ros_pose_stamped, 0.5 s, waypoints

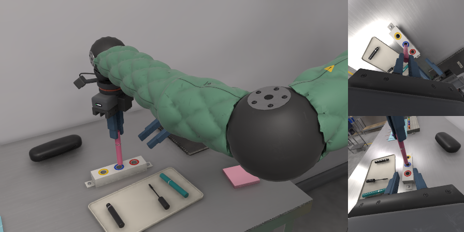R 808 193 85, 56 71 -42, 79 -62 0, 37. L 866 262 143, 0 0 -100, -19 -98 0, 14. Camera 495 977 649, 25 -83 -50, -96 -29 0
right_pose: {position: {x: 0.8083, y: 0.1934, z: 0.0847}, orientation: {x: -0.758, y: -0.368, z: -0.484, w: 0.235}}
right_gripper: {position: 0.0370}
left_pose: {position: {x: 0.8658, y: 0.2617, z: 0.1432}, orientation: {x: -0.996, y: 0.094, z: 0.000, w: 0.000}}
left_gripper: {position: 0.0138}

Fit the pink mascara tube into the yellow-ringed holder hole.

right_pose: {position: {x: 0.8079, y: 0.1929, z: 0.0857}, orientation: {x: -0.758, y: -0.368, z: -0.484, w: 0.235}}
left_pose: {position: {x: 0.8977, y: 0.2949, z: 0.1369}, orientation: {x: -1.000, y: -0.016, z: -0.001, w: 0.003}}
left_gripper: {position: 0.0095}
